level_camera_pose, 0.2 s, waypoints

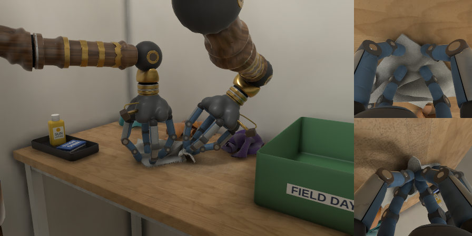R 43 295 817, -64 76 -6, -77 -64 4, 5, tips 0 -11 178, 14 4 179, 4 13 178, -15 1 179. L -80 318 820, 0 100 1, -96 1 -29, 44, tips 0 33 179, 33 0 179, 1 -31 178, -33 0 179. Base. Camera 339, 0 25 97, 100 0 0
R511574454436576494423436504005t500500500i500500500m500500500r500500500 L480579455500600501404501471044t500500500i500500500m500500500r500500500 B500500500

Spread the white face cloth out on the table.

R511574454436576494424436504000t500523485i467497476m496468477r534499475 L480580455500600500404500471038t500494500i495500500m499502501r504500500
